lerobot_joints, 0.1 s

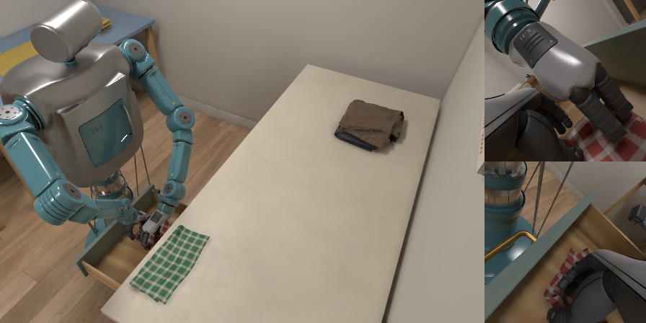R joints 86 21 -145 105 37 -21 31, 299 -134 686, 0 -30 -95, 0 95 -30, 32, tips 15 24 124, 21 71 125, 4 70 125. L joints 51 4 -96 59 -64 20 104, 369 -133 685, 0 -30 -95, 0 95 -30, 32, tips 15 -23 124, 21 -70 125, 4 -70 126. Torso joints 310. Base. Camera 1039 -584 1852, -36 61 -71, 86 51 0
{"right_j1.pos": 86.0, "right_j2.pos": 21.4, "right_j3.pos": -145.4, "right_j4.pos": 104.6, "right_j5.pos": 36.9, "right_j6.pos": -21.3, "right_j7.pos": 30.9, "right_grip.pos": 33, "right_thumb_x.pos": 15.3, "right_thumb_y.pos": 23.5, "right_thumb_z.pos": 124.2, "right_index_x.pos": 20.9, "right_index_y.pos": 70.8, "right_index_z.pos": 125.5, "right_middle_x.pos": 4.2, "right_middle_y.pos": 70.0, "right_middle_z.pos": 125.4, "left_j1.pos": 51.1, "left_j2.pos": 4.1, "left_j3.pos": -96.2, "left_j4.pos": 58.6, "left_j5.pos": -64.1, "left_j6.pos": 20.3, "left_j7.pos": 103.6, "left_grip.pos": 33, "left_thumb_x.pos": 14.9, "left_thumb_y.pos": -23.1, "left_thumb_z.pos": 124.5, "left_index_x.pos": 21.0, "left_index_y.pos": -69.8, "left_index_z.pos": 125.3, "left_middle_x.pos": 4.3, "left_middle_y.pos": -70.1, "left_middle_z.pos": 125.6, "t1.pos": 310.1, "forward.pos": 0.0, "left.pos": 0.0, "turn_left.pos": 0.0}

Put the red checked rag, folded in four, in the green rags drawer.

{"right_j1.pos": 87.6, "right_j2.pos": 25.4, "right_j3.pos": -143.6, "right_j4.pos": 108.5, "right_j5.pos": 37.1, "right_j6.pos": -21.7, "right_j7.pos": 28.3, "right_grip.pos": 34, "right_thumb_x.pos": 14.9, "right_thumb_y.pos": 22.8, "right_thumb_z.pos": 124.8, "right_index_x.pos": 20.9, "right_index_y.pos": 72.9, "right_index_z.pos": 126.0, "right_middle_x.pos": 4.1, "right_middle_y.pos": 70.7, "right_middle_z.pos": 125.2, "left_j1.pos": 59.2, "left_j2.pos": 4.6, "left_j3.pos": -105.9, "left_j4.pos": 65.2, "left_j5.pos": -67.2, "left_j6.pos": 15.1, "left_j7.pos": 117.7, "left_grip.pos": 35, "left_thumb_x.pos": 14.9, "left_thumb_y.pos": -20.9, "left_thumb_z.pos": 125.0, "left_index_x.pos": 20.9, "left_index_y.pos": -69.7, "left_index_z.pos": 125.3, "left_middle_x.pos": 4.3, "left_middle_y.pos": -71.0, "left_middle_z.pos": 125.6, "t1.pos": 310.0, "forward.pos": 0.0, "left.pos": 0.0, "turn_left.pos": 0.0}
